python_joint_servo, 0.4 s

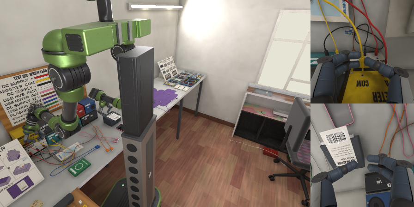R joints 4 -12 110 -40 -108 -80, 356 -307 926, 0 0 -100, 39 92 0, 20, tips 0 -19 129, 12 18 131, -12 18 130. L joints -14 19 75 -39 -88 -98, 596 162 935, 1 -1 -100, 36 93 0, 5, tips 0 12 128, 12 -11 131, -12 -10 130. Torso joints 772. Base. Camera -449 712 1757, 28 -82 -50, -94 -33 2
right.servo_j([0.071, -0.213, 1.926, -0.692, -1.888, -1.403])
right.gripper.move(0.020)
right.move_thumb(0.000, -0.019, 0.129)
right.move_index(0.012, 0.018, 0.131)
right.move_middle(-0.012, 0.018, 0.130)
left.servo_j([-0.247, 0.332, 1.312, -0.688, -1.538, -1.702])
left.gripper.move(0.005)
left.move_thumb(0.000, 0.012, 0.128)
left.move_index(0.012, -0.011, 0.131)
left.move_middle(-0.012, -0.010, 0.130)
torso.move(0.772)
base.move(0.000, 0.000, 0.000)

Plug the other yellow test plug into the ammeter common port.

right.gripper.move(0.019)
left.servo_j([-0.250, 0.364, 1.276, -0.691, -1.553, -1.727])
left.gripper.move(0.000)
left.move_thumb(0.000, 0.007, 0.126)
left.move_index(0.012, -0.007, 0.129)
left.move_middle(-0.012, -0.006, 0.128)
